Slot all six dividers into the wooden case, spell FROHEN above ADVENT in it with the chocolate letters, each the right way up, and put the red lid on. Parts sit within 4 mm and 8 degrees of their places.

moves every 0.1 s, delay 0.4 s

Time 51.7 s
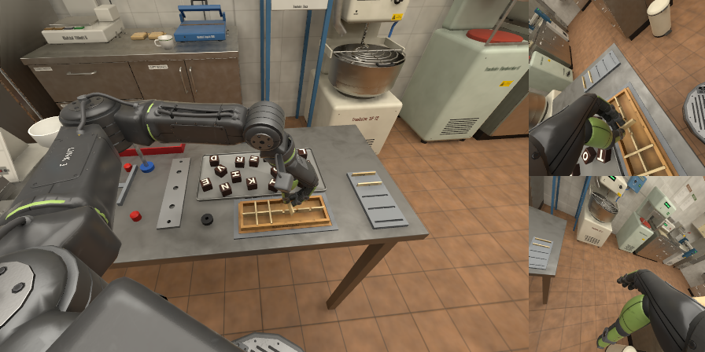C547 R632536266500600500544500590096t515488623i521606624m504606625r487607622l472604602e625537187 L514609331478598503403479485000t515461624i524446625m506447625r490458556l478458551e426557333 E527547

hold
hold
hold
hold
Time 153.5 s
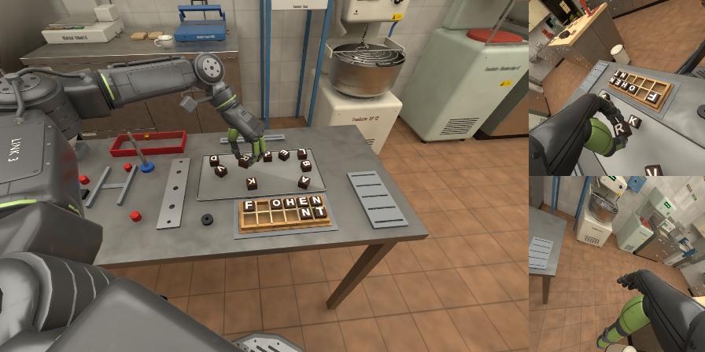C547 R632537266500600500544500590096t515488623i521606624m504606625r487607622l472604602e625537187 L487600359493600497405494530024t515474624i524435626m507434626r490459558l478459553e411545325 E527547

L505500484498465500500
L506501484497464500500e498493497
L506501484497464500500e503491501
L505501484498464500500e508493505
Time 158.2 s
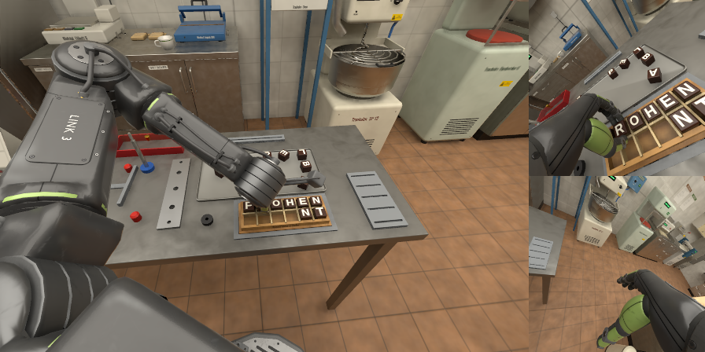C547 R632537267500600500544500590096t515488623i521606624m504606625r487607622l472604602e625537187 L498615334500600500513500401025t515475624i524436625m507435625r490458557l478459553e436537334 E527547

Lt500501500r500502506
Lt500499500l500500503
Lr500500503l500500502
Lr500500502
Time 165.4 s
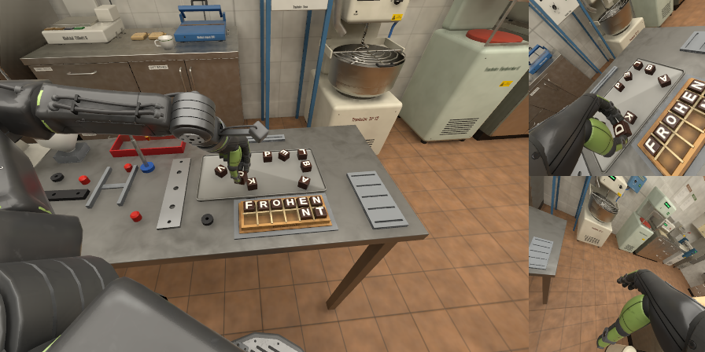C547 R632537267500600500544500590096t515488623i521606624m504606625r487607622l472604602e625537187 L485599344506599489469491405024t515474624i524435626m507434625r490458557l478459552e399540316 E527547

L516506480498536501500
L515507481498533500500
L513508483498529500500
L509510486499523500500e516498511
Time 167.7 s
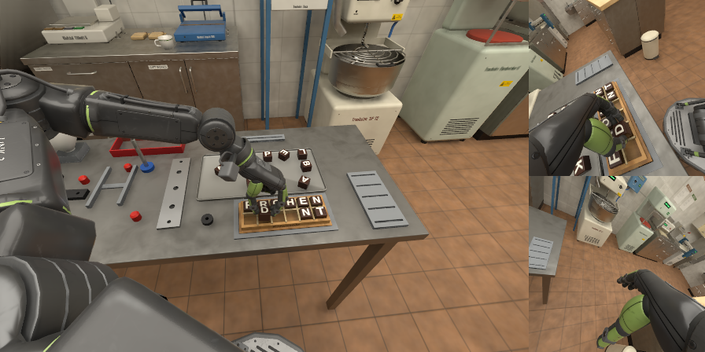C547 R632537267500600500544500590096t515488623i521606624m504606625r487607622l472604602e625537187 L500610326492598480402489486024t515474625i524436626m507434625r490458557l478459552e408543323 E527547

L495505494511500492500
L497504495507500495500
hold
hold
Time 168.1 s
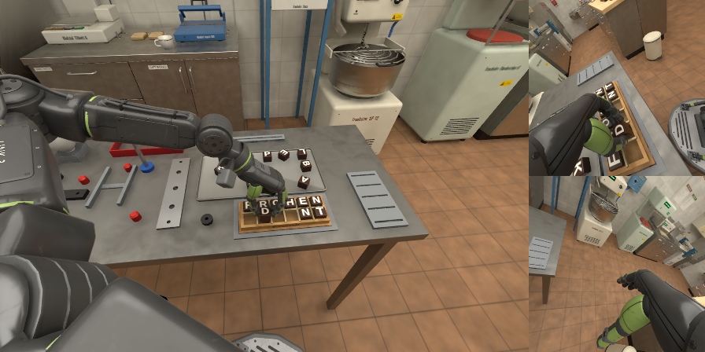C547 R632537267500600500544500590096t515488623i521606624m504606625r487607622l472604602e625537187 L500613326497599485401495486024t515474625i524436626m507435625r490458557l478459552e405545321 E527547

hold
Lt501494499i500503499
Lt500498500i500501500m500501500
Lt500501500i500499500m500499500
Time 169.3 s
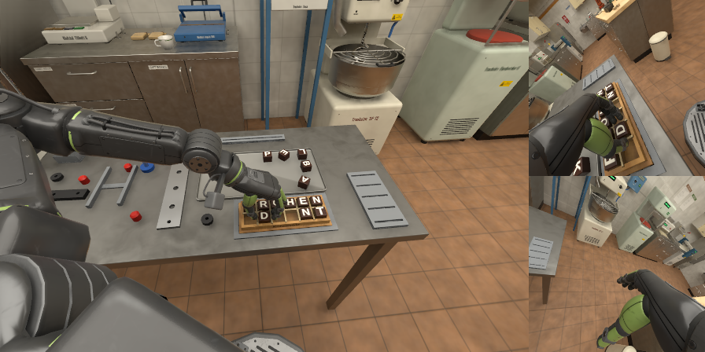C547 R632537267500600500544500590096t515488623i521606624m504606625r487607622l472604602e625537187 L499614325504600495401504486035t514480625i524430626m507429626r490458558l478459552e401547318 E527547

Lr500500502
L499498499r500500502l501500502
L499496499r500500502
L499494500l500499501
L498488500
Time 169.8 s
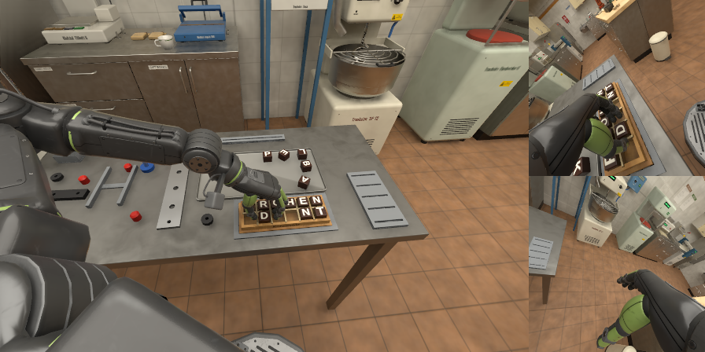C547 R632537267500600500544500590096t515488623i521606624m504606625r487607622l472604602e625537187 L499614325504600495401504486037t515479625i524427626m507427626r490459563l479462558e401547318 E527547

L497482502500501500500
L492479509500505501500
L486479517501510501500
L478481527501515501500e493497493
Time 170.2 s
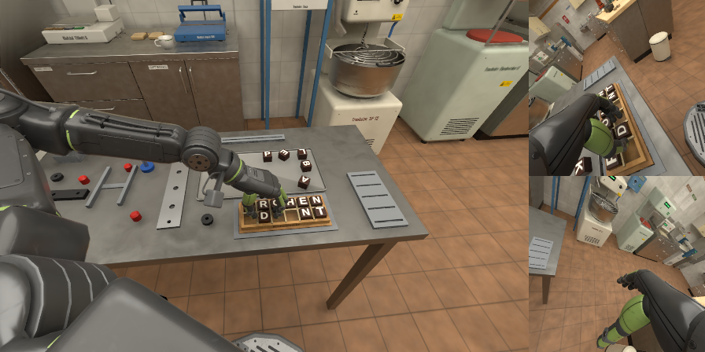C547 R632537267500600500544500590096t515488623i521606624m504606625r487607622l472604602e625537187 L499612325504600495401504486037t515479625i524427626m507427626r490459565l479461559e401547318 E527547

L471484535501520501500
L467489541502523501500
L465494543502525501500
L465499544502526500500
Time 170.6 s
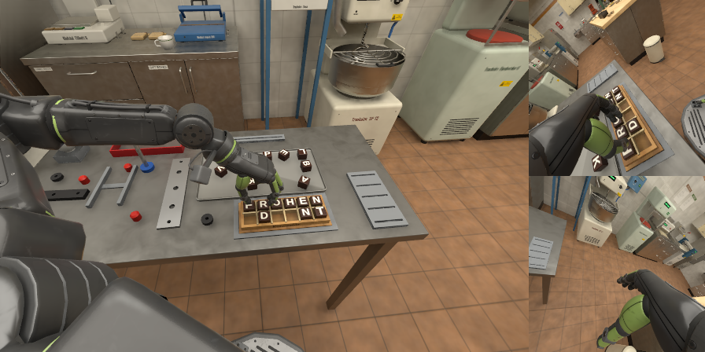C547 R632537267500600500544500590096t515488623i521606624m504606625r487607622l472604602e625537187 L495604331503600496400503496037t515479625i524427626m507427626r490459566l478461559e398546316 E527547

L466504543502525500500e518499516
L470509538502522501500e521497517
L475512532502519501500
L481515522502514501500
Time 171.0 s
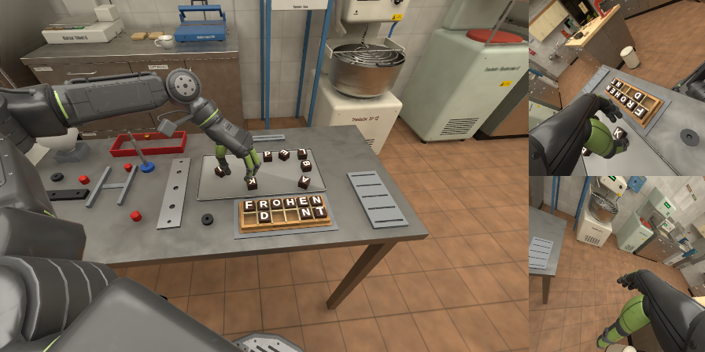C547 R632537267500600500544500590096t515488623i521606624m504606625r487607622l472604602e625537187 L480600349501600497405502530037t515479625i524427626m507427626r490459566l478461559e398546316 E527547

L488515513501508501500
L494511505
L498505501501501500500
hold
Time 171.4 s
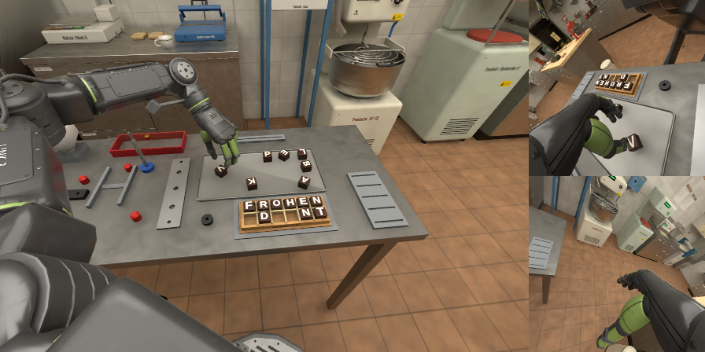C547 R632537267500600500544500590096t515488623i521606624m504606625r487607622l472604602e625537187 L468604364501600499419501558037t515479625i524427626m507427626r490459566l478461559e406546322 E527547

L500500499
hold
hold
hold
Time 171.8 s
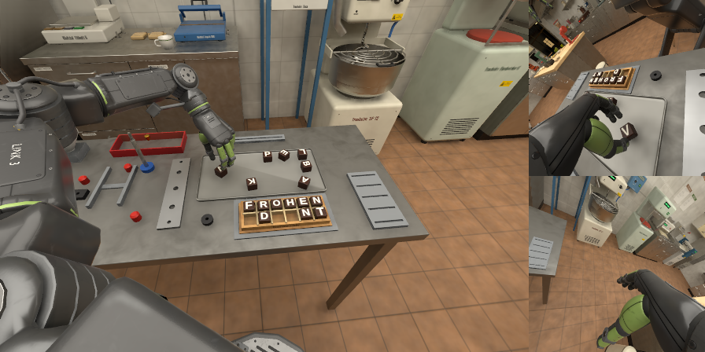C547 R632537266500600500544500590096t515488623i521606624m504606625r487607622l472604602e625537186 L466609367501600500422500562037t515479625i524427626m507427626r490459566l478461559e409548324 E527547

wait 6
L499502499500499500500
L499506499
L499509499500499500500
L499511499500499500500
L499510499
L500508499
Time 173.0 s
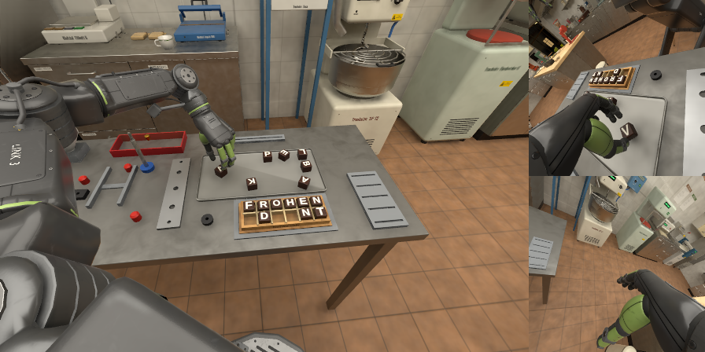C547 R632537266500600500544500590096t515488623i521606624m504606625r487607622l472604602e625537187 L466609367500600500421500562037t515479625i524427626m507427626r490459566l478461559e409548324 E527547

L500505499
L500502499t500494500i500507500m500506500
hold
Lt500494500i500507500m500506500
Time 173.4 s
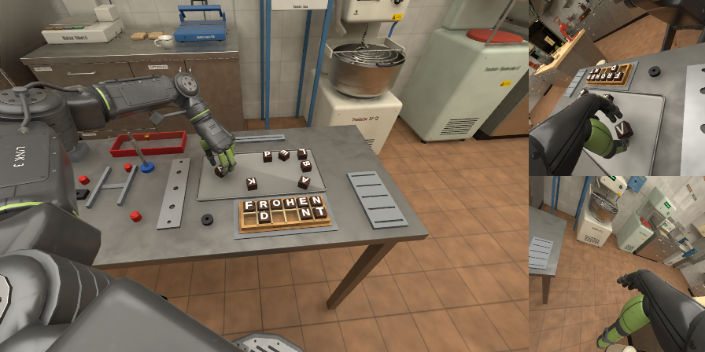C547 R632537266500600500544500590096t515488623i521606624m504606625r487607622l472604602e625537187 L466614366500600500420500561037t515479625i524427626m507427626r490459566l478461559e409550324 E527547

Lt500494500i500507500m500506500
Lt500499499i500502499m500506499
Lt500495499i499504499m499502499
Lt501490497i499504498m499502498r500500497l501499498
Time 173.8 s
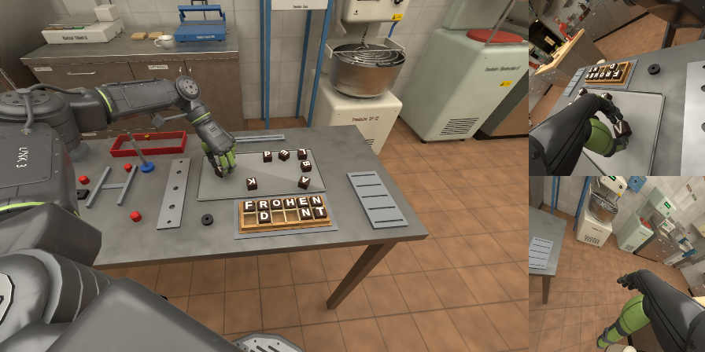C547 R632537266500600500544500590096t515488623i521606624m504606625r487607622l472604602e625537187 L466616366500600500420500561028t515475625i524432626m507432626r490459566l478461559e409551325 E527547

hold
Lt501490498i499505499m500503499r500500497l501500497
L499497499m500504499r500500497l500500498
L499493499
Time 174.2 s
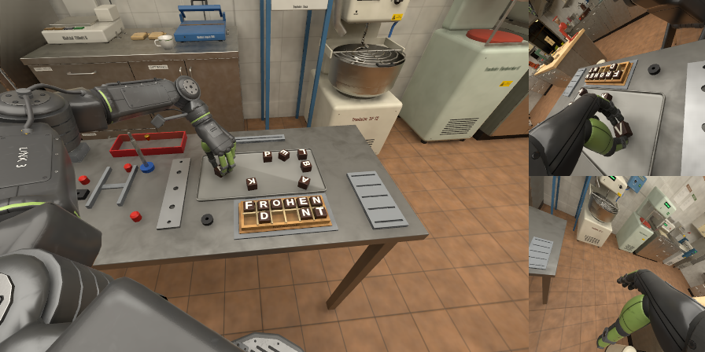C547 R632537266500600500544500590096t515488623i521606624m504606625r487607622l472604602e625537187 L466616366500600500420500561025t515475625i524435626m507435626r490459566l478461559e409551325 E527547

L500487499r500500497l500500498
L501482498500498500500
L504479495500493501500r500499498l500499498e494489495
L507480492500487502500
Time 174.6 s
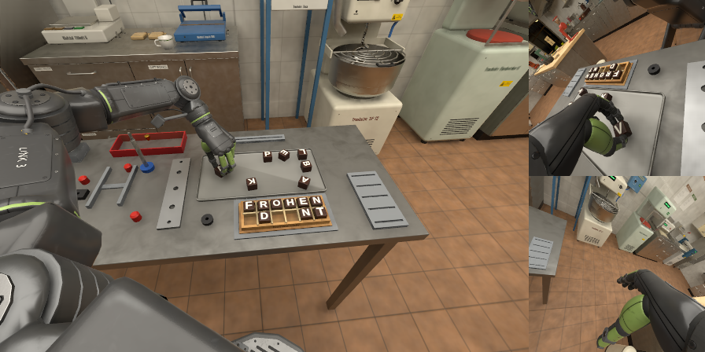C547 R632537266500600500544500590096t515488623i521606624m504606625r487607622l472604602e625537187 L466615366500600500420500561024t515473624i524435626m506434625r490459562l479460556e409551325 E527547

L512482487500479502500
L516485483499473502500t500491498r500499499l500499499
L519487480499468502500
L521489478498465502500
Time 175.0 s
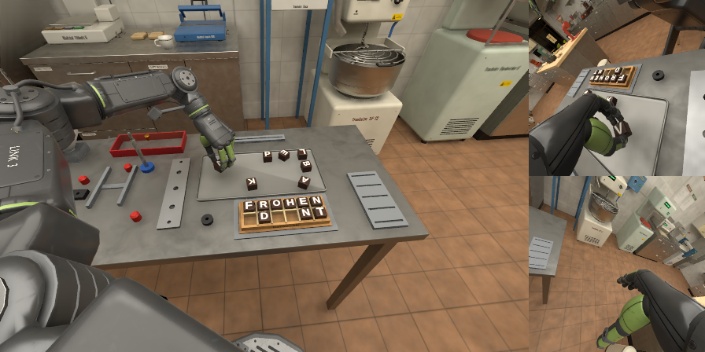C547 R632537266500600500544500590096t515488623i521606624m504606625r487607622l472604602e625537186 L467609365500600500418500557024t515473625i524435626m506434625r490459559l479460554e408548323 E527547

L522491477498463502500
L522493478498463502500e491494490
L521495478497465501500
L520496479497466500500
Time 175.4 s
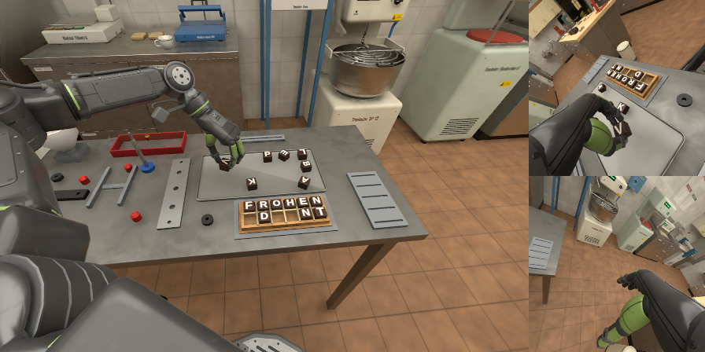C547 R632537266500600500544500590096t515488623i521606624m504606625r487607622l472604602e625537187 L473603359496600498403497522024t515473625i524435626m506434625r490458558l478459553e400546317 E527547

L520498479497466500500
L520499480497466500500
L520500480497465500500e518497516
L521500479497464499500e525499521
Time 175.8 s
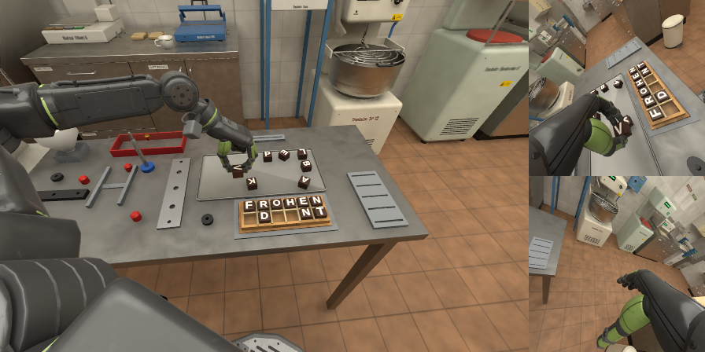C547 R632537267500600500544500590096t515488623i521606624m504606625r487607622l472604602e625537187 L483599350495600493405493469024t514473625i524435626m506434625r490458558l478458553e396544313 E527547

L521503478497463498500e533492524
L521504478497463498500e543486526
L519507480497465498500e548487525
L517509481497468498500e549491522
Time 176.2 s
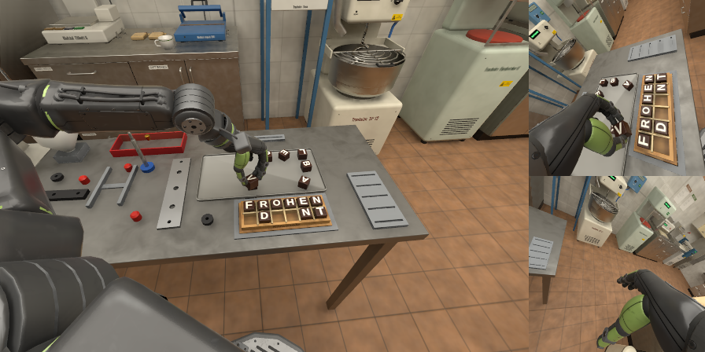C547 R632537267500600500544500590096t515488623i521606624m504606625r487607622l472604602e625537187 L492599341500599487432491427024t514473625i524435626m506434625r490458558l478458553e400542317 E527547

L514511484498474498500
L510512488498482499500
L505510493499489499500
L501507497499495500500
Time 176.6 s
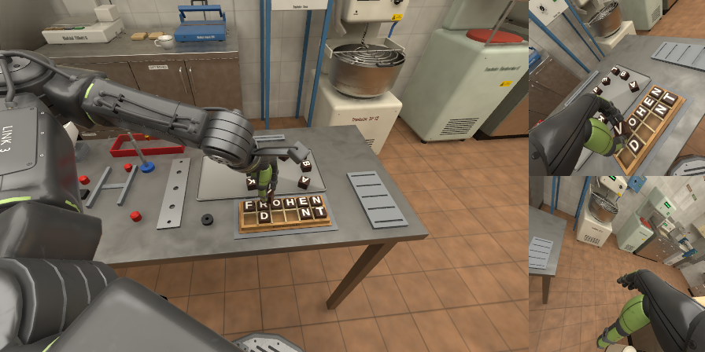C547 R632537267500600500544500590096t515488623i521606624m504606625r487607622l472604602e625537187 L502601332509599486479488403024t514473625i524435626m506434625r490458558l478458553e417537327 E527547

hold
hold
L499499500500500499500
hold
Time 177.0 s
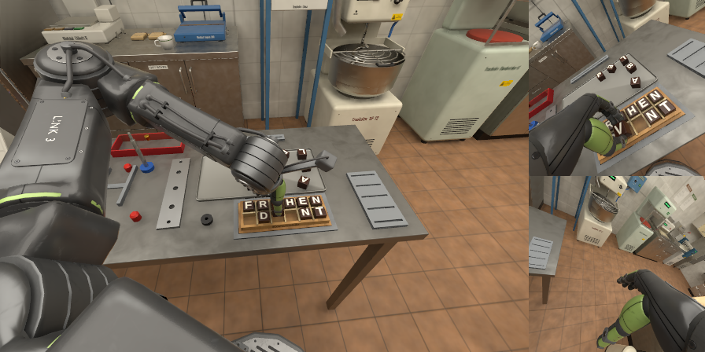C547 R632537267500600500544500590096t515488623i521606624m504606625r487607622l472604602e624537187 L507606326515598488508486401024t514473625i524435626m506434625r490458558l478458553e432537333 E527547

hold
hold
hold
hold
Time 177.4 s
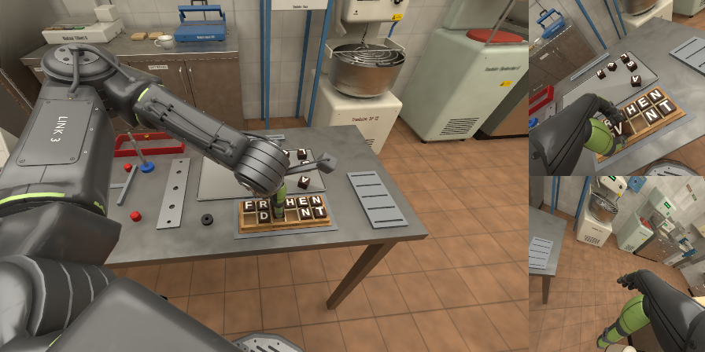C547 R632537267500600500544500590096t515488623i521606624m504606625r487607622l472604602e625537187 L507607326515598487509486401024t514473625i524435626m506434625r490458558l478458553e433538333 E527547

hold
hold
L498500499
hold
L498499500
hold
Lt502491498
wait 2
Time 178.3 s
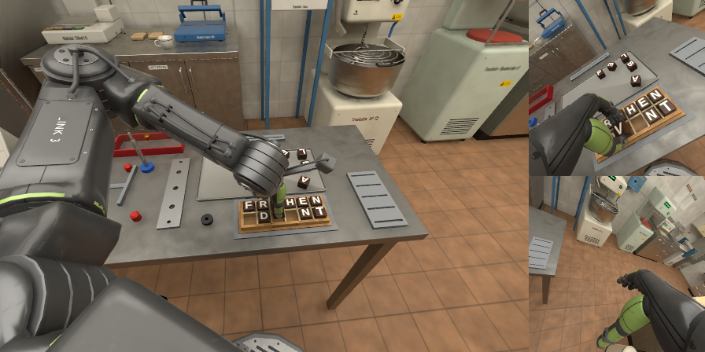C547 R632537267500600500544500590096t515488623i521606624m504606625r487607622l472604602e625537187 L507608326515598487509486401024t514473625i524435626m506434625r490458558l478458553e433538333 E527547

hold
hold
L499503500500499501500
L499506501501498501500
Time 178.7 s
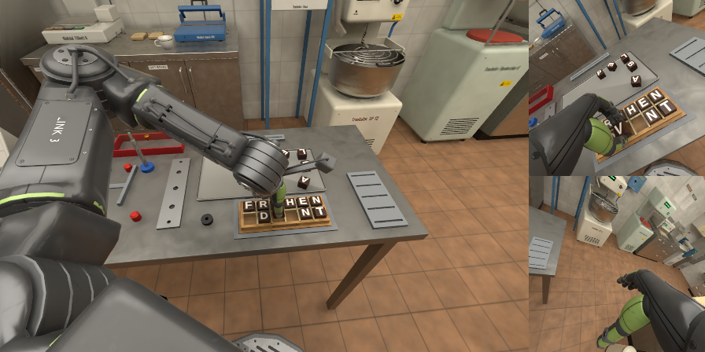C547 R632537267500600500544500590096t515488623i521606624m504606625r487607622l472604602e625537187 L507608326515598487509486401024t515473625i524435626m506434625r490458558l478458553e432538333 E527547

L499506501
L499504500500499500500
L497503501
L495503501
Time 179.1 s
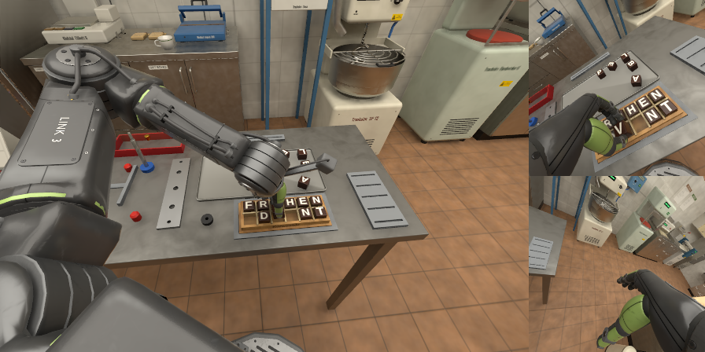C547 R632537267500600500544500590096t515488623i521606624m504606625r487607622l472604602e625537187 L507609327515598487510486401024t515473625i524435626m506434625r490458558l478458553e433538334 E527547

L497503500503500503500
L501503497508500507500
L504504493514500510500e548494506
L505503491518499512500e559495505
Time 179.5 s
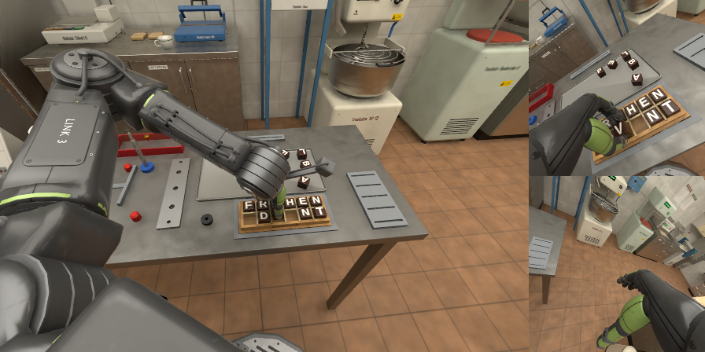C547 R632537267500600500544500590096t515488623i521606624m504606625r487607622l472604602e625537187 L506611327515598488511486402024t515473625i524435626m506434625r490458558l478458553e434540334 E527547

L503502493512499508500e541499502
Le515500500
L498499500501500500500
hold
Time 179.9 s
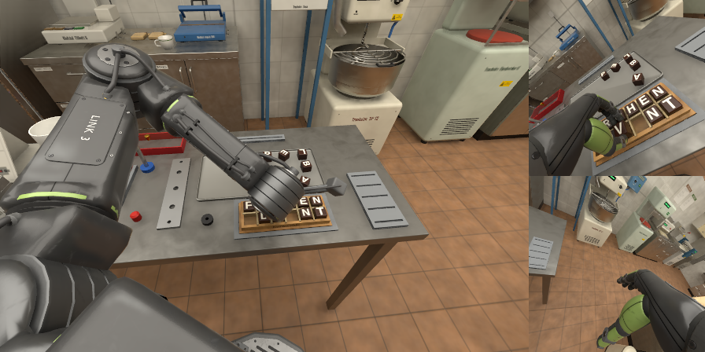C547 R632537267500600500544500590096t515488623i521606624m504606625r487607622l472604602e625537187 L507612326503600503512503401024t515473625i524435626m506434625r490458558l478458553e445539336 E527547

Lt500494499i500505499m500503499
Lt500498500i500502500m500501500
Lt500501500i500499500m500499500
Lt500503500i499496500m500497500
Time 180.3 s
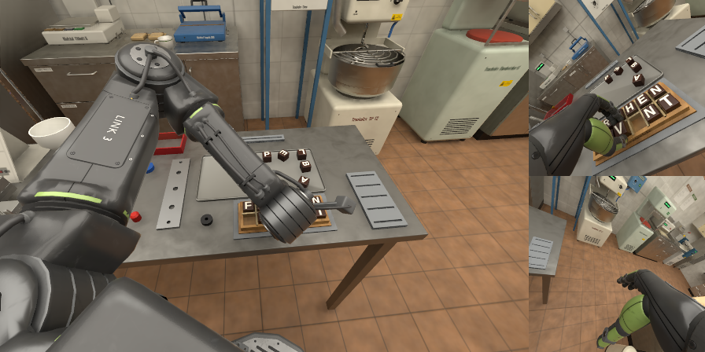C547 R632537267500600500544500590096t515488623i521606624m504606625r487607622l472604602e625537187 L507613326498599511512511401024t515473625i524435626m506434625r490458558l478458553e455539336 E527547

Lt500504500i500494500m500495500
Lt500505500i500492500m500494500r500502503l500500502
Lt500503500i500494500r500501505l501503503
Lt500501499i500497499l501502504
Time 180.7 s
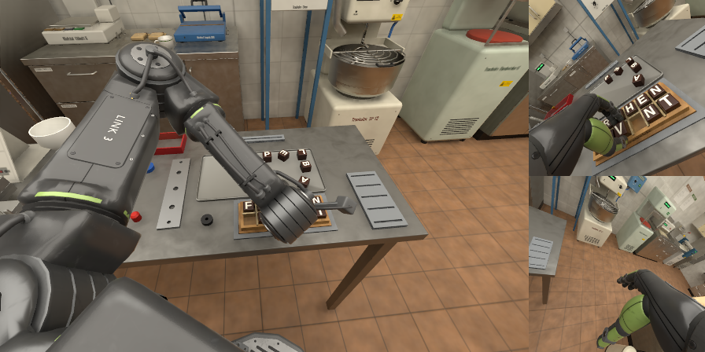C547 R632537267500600500544500590096t515488623i521606624m504606625r487607622l472604602e624537187 L508613326498599511512511401027t515475625i524434626m506434626r490458558l478458553e455538336 E527547

Li500501499r500500503l500500503
Lr500500502l500500503
Lr500500502
Lr500500502l501501502
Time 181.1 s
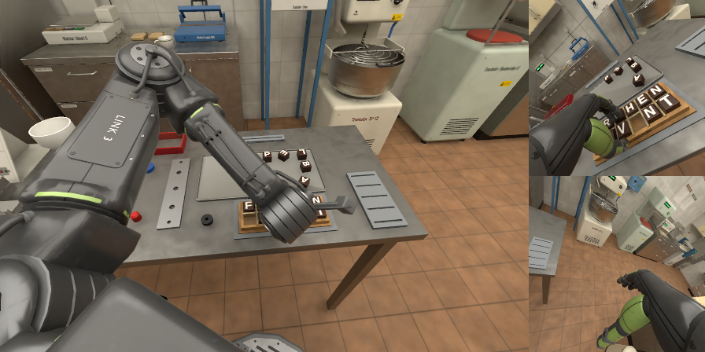C547 R632537267500600500544500590096t515488623i521606624m504606625r487607622l472604602e625537187 L508613326498599511512511401038t515480625i524426626m506427626r490459562l479460555e455538336 E527547

hold
L498497499r500501501
L498493500
L499486501
L501481503500498500500
L505480509499491500500e503486496
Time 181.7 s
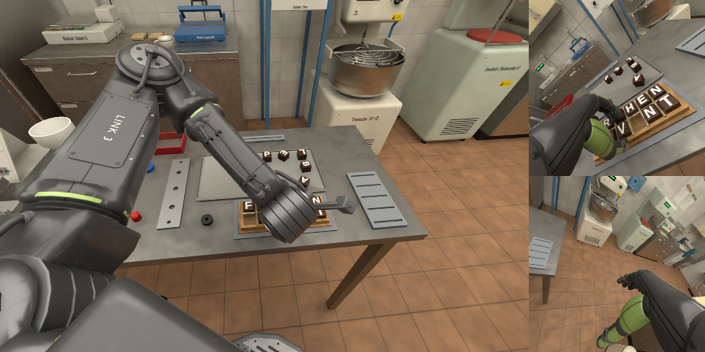C547 R632537267500600500544500590096t515488623i521606624m504606625r487607622l472604602e625537187 L508613326498599511512511401037t515479624i524427625m506427626r490459565l479461559e455538336 E527547

L510481516498483499500e510480494
L516484525497476499500e518482493
L520489531497470499500e526485493
L522494535497466498500e530495495
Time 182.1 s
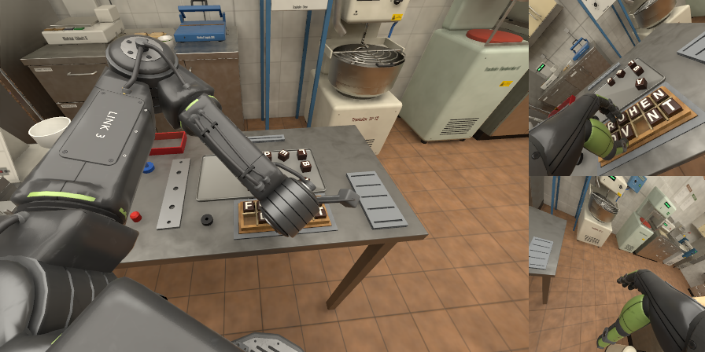C547 R632537267500600500544500590096t515488623i521606624m504606625r487607622l472604602e625537187 L508608326498599511513511402037t515479624i524427625m506427626r490460566l479461559e454536335 E527547

L522499536498465497500e533501495
L520505534498467497500e534506494
L518509530499471497500e531514496
L513513522499479498500e524518498
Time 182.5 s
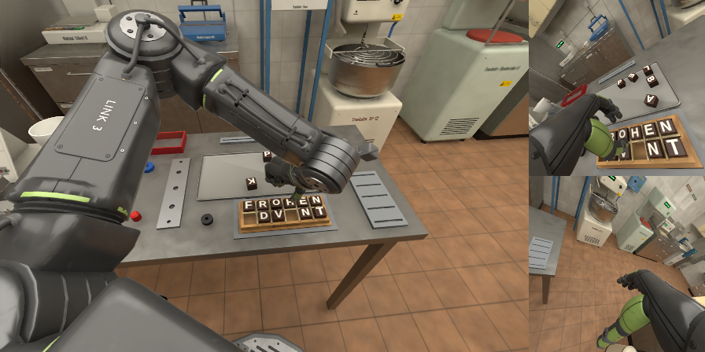C547 R632537267500600500544500590096t515488623i521606624m504606625r487607622l472604602e625537187 L515601336496600506546507412037t515479624i524427625m506427626r490460566l479461559e461528333 E527547

L508515515500486498500
L503511508501493499500
L500506502500498499500
hold
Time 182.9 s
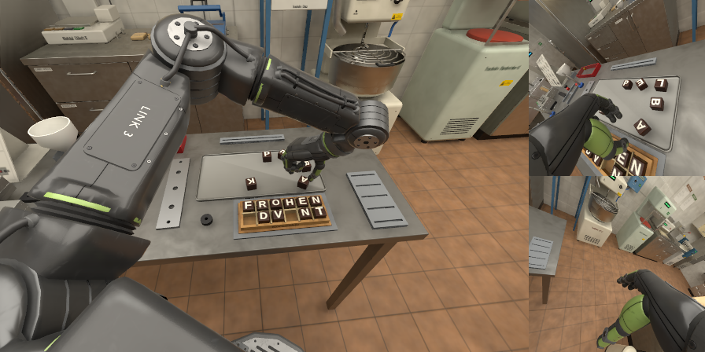C547 R632537266500600500544500590096t515488623i521606624m504606625r487607622l472604602e624537187 L524603351498600501583502444037t515479624i524427625m506427626r490460566l479461559e475531331 E527547

hold
hold
hold
hold
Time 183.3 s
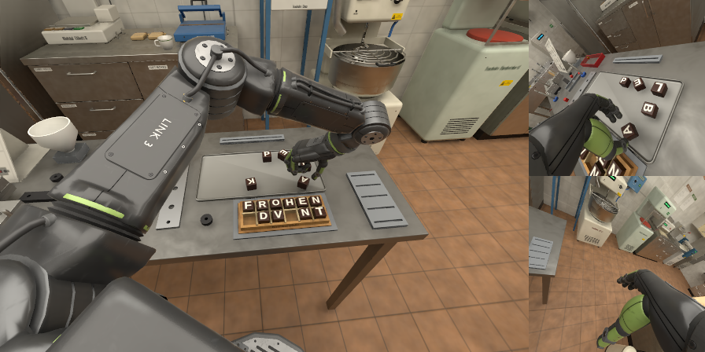C547 R632537266500600500544500590096t515488623i521606624m504606625r487607622l472604602e624537187 L527608355500600500590500456037t515479624i524427625m506427626r490460566l479461559e479536330 E527547

hold
L499503500
L499507501500501500500
L499510501
L499511501500501500500
L499510500
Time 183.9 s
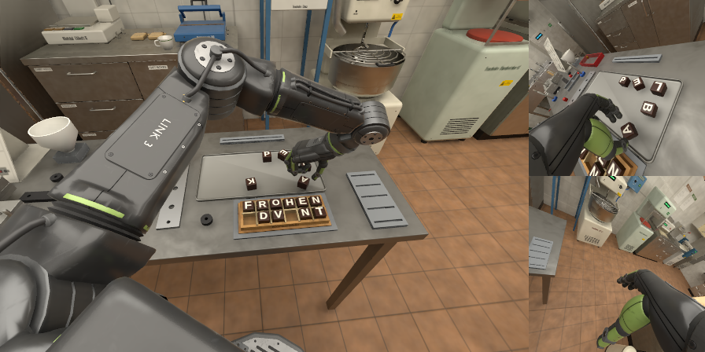C547 R632537266500600500544500590096t515488623i521606624m504606625r487607622l472604602e624537187 L527609355500600500590500455037t515479624i524427625m506427626r490460566l479461559e479536331 E527547

L499508499
L498505500
L498502500t500496500i500504500m500506499
hold
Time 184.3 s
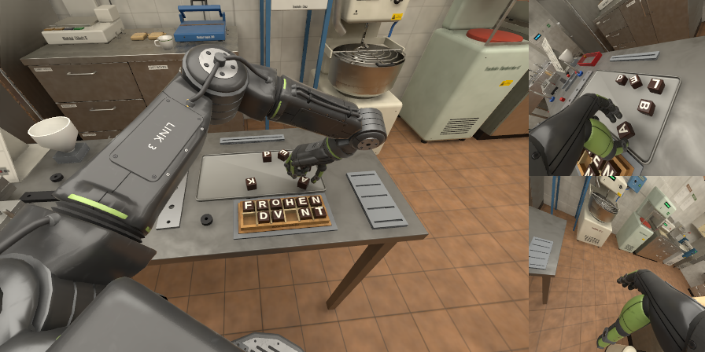C547 R632537266500600500544500590096t515488623i521606624m504606625r487607622l472604602e624537187 L527613355500600500589500454037t515479624i524427625m506427626r490460566l479461559e480539331 E527547

Li500504500m500505500
Lt500497500i500504500m500504500
Lt500497500i500504500m500504500
Lt500497500i500504500m500505500
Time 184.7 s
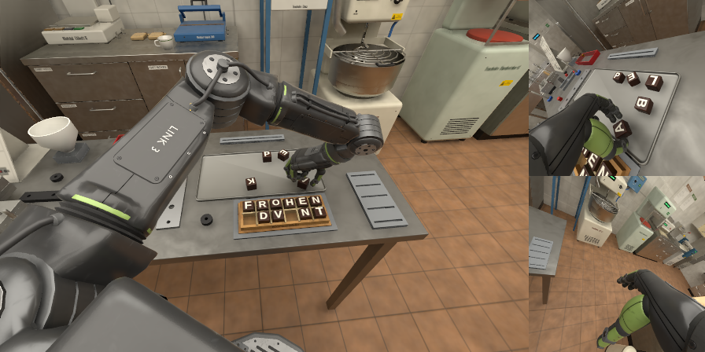C547 R632537266500600500544500590096t515488623i521606624m504606625r487607622l472604602e624537187 L527616355500600500589500454035t515479624i524428625m506428625r490460566l479461559e480540331 E527547

Lt500502500i500505500m500499500
Lt500497499i500501499m500501499
Lt501492498i499501499m500503498r500500497l500500498
Lt501491498m500503499
